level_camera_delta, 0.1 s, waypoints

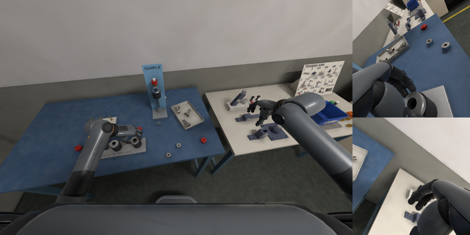R 401 471 374, 0 100 1, 0 -1 100, 69, tips 17 4 124, 27 90 124, 6 89 124, -13 40 66. L -244 619 318, 2 100 1, -87 2 -50, 41, tips 17 -19 123, 26 -76 124, 6 -76 124, -13 -42 57. Base. Head 0 52. Camera 696, 0 79 62, 100 0 0

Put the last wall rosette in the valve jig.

R499500500500499501499t500500500i500500501m500501501r500500500 L500506500499499499485t501488498i499506499m500506499r500501500 B500500500 E498500
